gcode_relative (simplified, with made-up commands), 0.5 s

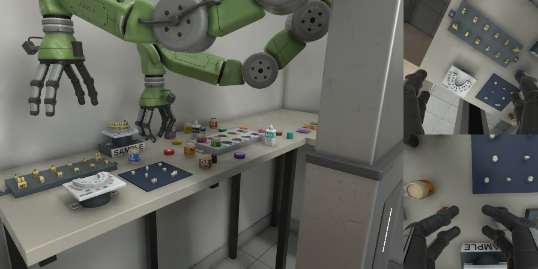R 433 88 80, -1 -1 -100, 0 100 -1, 33, tips 18 -25 147, 18 25 147, -18 25 147, -18 -25 147. L 402 352 207, 0 0 -100, 52 -85 0, 126, tips 18 74 147, 18 -74 147, -18 -74 147, -18 74 147. Base. Camera -251 579 304, 68 -69 -26, -71 -71 1

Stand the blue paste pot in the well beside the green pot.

T1 G91 G1 X24.4 Y61.3 Z-4.3 A0.0 B0.0 C0.0 S33.4
T2 G91 G1 X0.0 Y0.4 Z-0.1
